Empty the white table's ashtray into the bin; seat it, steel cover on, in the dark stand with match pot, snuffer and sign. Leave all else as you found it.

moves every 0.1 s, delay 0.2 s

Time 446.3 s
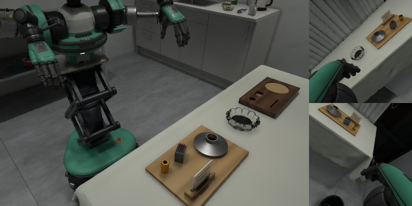C534 R409595429500600500562501421096t515488623i521606624m504606625r487607622l472604602e309544461 L518575481500600499438500579096t515512623i521394624m504394625r487393622l472396602e518571572

hold
B501501499
B504503498
B509507495
B514510492
B519514490
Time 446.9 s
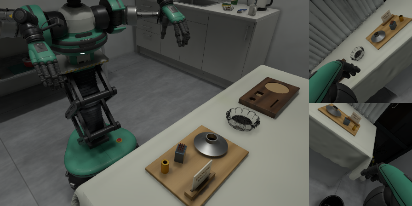C534 R409595429500600500561500421096t515488623i521606624m504606625r487607622l472604602e309544461 L518574480500600499439500579096t515512623i521394624m504394625r487393622l472396602e519571572

B523517488
B527520485
L501500500 B531521483
B534524482
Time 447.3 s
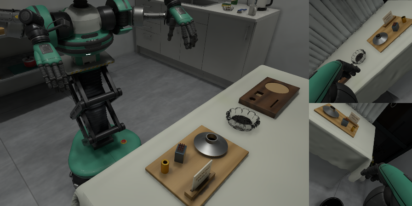C534 R415595426500600500559500419096t515488623i521606624m504606625r487607622l472604602e315544461 L526575474500600499441500581096t515512623i521394624m504394625r487393622l472396602e528571566

B537526480
B540528478
B542529477
B543531477
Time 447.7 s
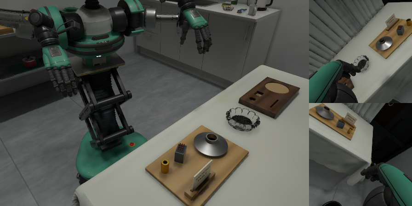C534 R425595419500600500554500416096t515488623i521606624m504606625r487607622l472604602e327544460 L538575461500600499446500584096t515512623i521394624m504394625r487393622l472396602e545571554

B544532476
B545532476
B545532476
B545531476
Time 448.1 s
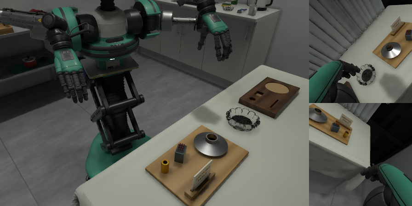C534 R437595411500600500548500412096t515488623i521606624m504606625r487607622l472604602e342544458 L553575445499600500452500587096t515512623i521394624m504394625r487393622l472396602e565571537

B544531476
B542529477
B540528479
R499499501 B537526480
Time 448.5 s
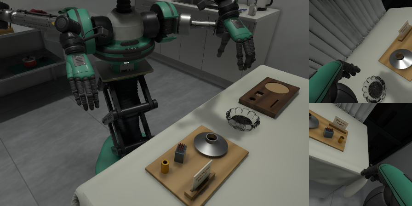C534 R450595400500600501541501409096t515488623i521606624m504606625r487607622l472604602e360544454 L569575424499600500458500591096t515512623i521394624m504394625r487393622l472396602e590571513

B534525481
B531523483
B528520485
B523517487
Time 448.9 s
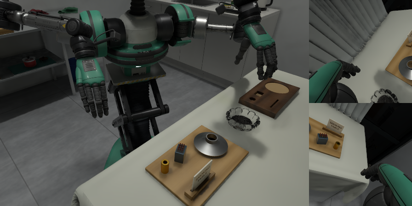C534 R458595392500600501537501407096t515488623i521606624m504606625r487607622l472604602e370544451 L577575411499600500463500593096t515512623i521394624m504394625r487393622l472396602e601571501

B519513490
B514510492
B510507495
B505504497
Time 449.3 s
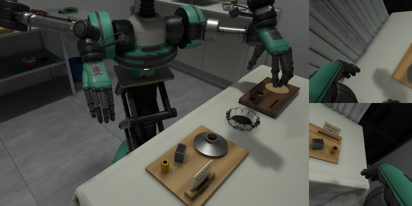C534 R464595387500600501534501406096t515488623i521606624m504606625r487607622l472604602e378544449 L583575402499600500466500594096t515512623i521394624m504394625r487393622l472396602e611571489

hold
hold
hold
Rt500499499i500502499
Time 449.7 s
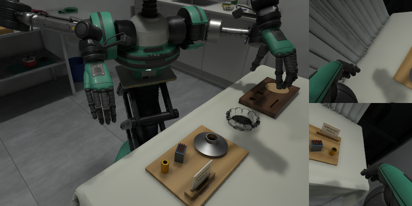C534 R465595386500600501533501406096t515488623i521606624m504606625r487607622l472604602e380544448 L584575400499600500467500594096t515512623i521394624m504394625r487393622l472396602e614571486

Rt500492497i500509496m500505498r500502499
Rt499485492i500517490m500514492r500509495l499505497
Rt501480487i500522484m500516489r500516490l499511492
Rt501483487i500517487m500515488r500517488l498518484
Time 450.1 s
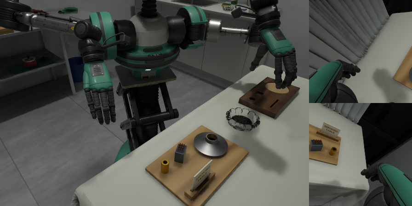C534 R464595386500600501533501406096t515484621i521609623m504609624r487608621l472604602e380544448 L584575400499600500467500594096t515512623i521394624m504394625r487393622l472396602e614571486

Rt499491492i500510491m500509492l499513487
Rt499495495i500504495m500508493r500507494
Rt500498497m500505496r500506495l499505494
Rl500502497
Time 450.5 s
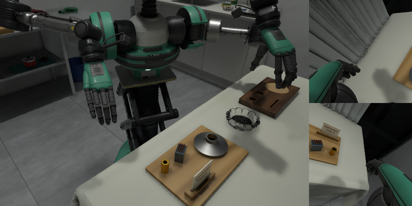C534 R464595386500600500533501406096t515465608i521629608m504627610r487627608l470622587e380544448 L584575400499600500467500594096t515512623i521394624m504394625r487393622l472396602e614571486

Rl500502498
R498499500500501500500
R495499499500502499500
R492499497500503498500e495508504
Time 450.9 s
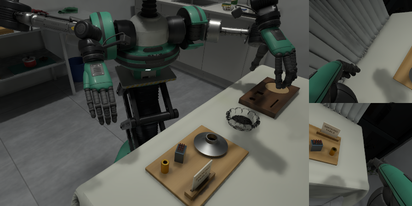C534 R464595386500600501533501406096t515463606i521629607m504630608r487631605l469625584e380544448 L584575400499600500467500594096t515512623i521394624m504394625r487393622l472396602e614571486

R490499497501504497500e493511505
R488499497501505497500e492514505
R488500497501506496500e492518504
R490501497501506495500e492520504
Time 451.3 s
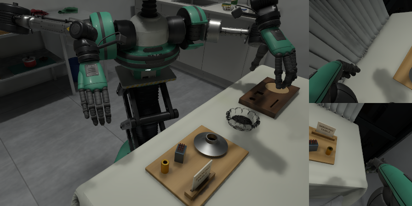C534 R461594385503600501528500404096t515463606i521629607m504630608r487631605l469625583e378547449 L584575400499600500467500594096t515512623i521394624m504394625r487393622l472396602e614571486

R492503498502505495500e493523502
R495503499502504495500e495526499
R499504500503503495500e496528496
R505505501503502495500e499530491
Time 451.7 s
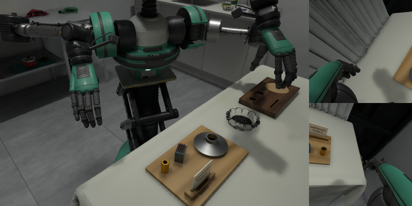C534 R458595384511599503521500402096t515463606i521629607m504630608r487631605l469625583e374556451 L584575400499600500467500594096t515512623i521394624m504394625r487393622l472396602e614571486

R511505502503500495500
R517504503503498496500e507527483 Le501501500
R521502504502496497500e510524480
R527500506501495499500e513522475
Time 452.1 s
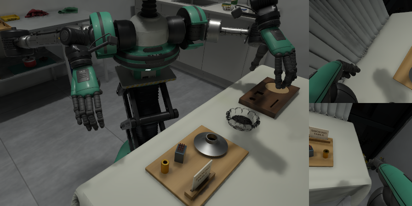C534 R461597384518598506519503402096t515463606i521629607m504630608r487631605l469625583e374567448 L584575400499600500467500594096t515512623i521394624m504394625r487393622l472396602e614571486

R529501508501494500500e518515473
R530498508500493502500e518510473
R529497509499492503500e520503474
R528496509498493504500e520499475
